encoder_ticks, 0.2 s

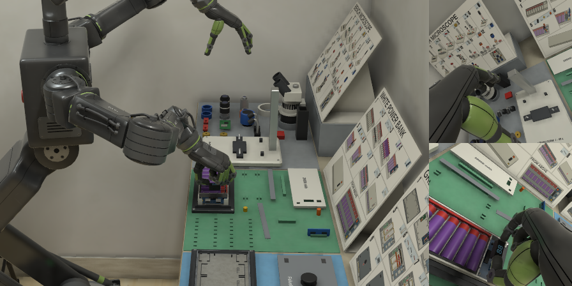R joints 93 61 -112 136 37 -76 100, 405 -217 839, 2 5 -100, 98 -22 1, 15, tips 18 26 107, 18 66 108, 7 45 65, -10 42 57, -22 41 52. L joints 113 28 -81 100 78 -95 71, 490 68 1117, 0 0 -100, -100 0 0, 96, tips 15 12 123, 21 -106 124, 4 -106 125, -13 -107 122, -28 -104 102. Torso joints 353. Base. Camera 112 -1842 1743, 16 89 -43, 98 -17 1
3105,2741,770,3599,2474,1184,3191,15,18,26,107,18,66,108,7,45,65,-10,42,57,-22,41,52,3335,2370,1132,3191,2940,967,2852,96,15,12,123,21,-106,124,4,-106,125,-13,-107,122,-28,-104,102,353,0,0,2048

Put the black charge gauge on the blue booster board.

3089,2730,764,3595,2454,1180,3212,0,18,29,105,19,60,106,7,45,65,-10,41,58,-21,41,52,3335,2370,1132,3191,2940,968,2853,96,15,12,123,21,-106,124,4,-106,125,-13,-107,122,-28,-104,102,353,0,0,2048
